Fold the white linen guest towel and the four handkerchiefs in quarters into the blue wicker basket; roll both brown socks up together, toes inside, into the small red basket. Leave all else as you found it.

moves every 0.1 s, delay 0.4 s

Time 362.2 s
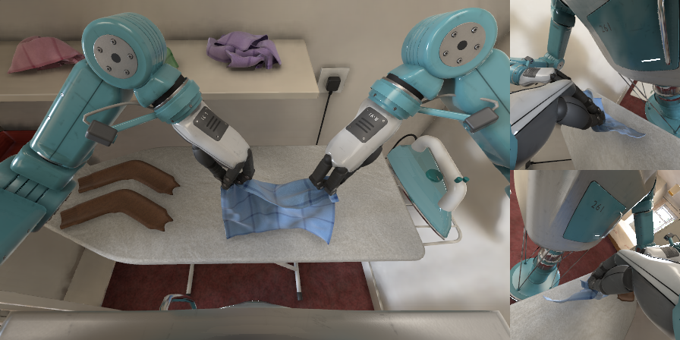C555 R539579300500600501414501449000t515553622i521560624m503561625e609566283 L492578300500600501406500534000t512457624i521454624m505448625e418572292 E500554

hold
hold
hold
hold
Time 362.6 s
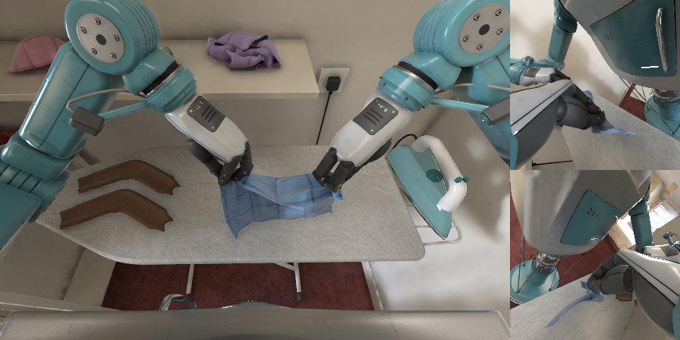C555 R539575298500600500413500450000t515553622i521560624m503561625e609565284 L492574299500600500406500535000t512457624i521454624m505448625e417570293 E500554

hold
hold
hold
hold
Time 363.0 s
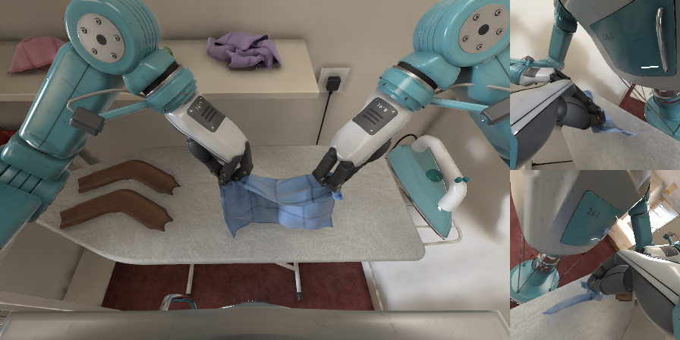C555 R539575298500600500413500450000t515553622i521560624m503561625e609565284 L492574299500600500406500535000t512457624i521454624m505448625e418570293 E500554

hold
hold
hold
hold
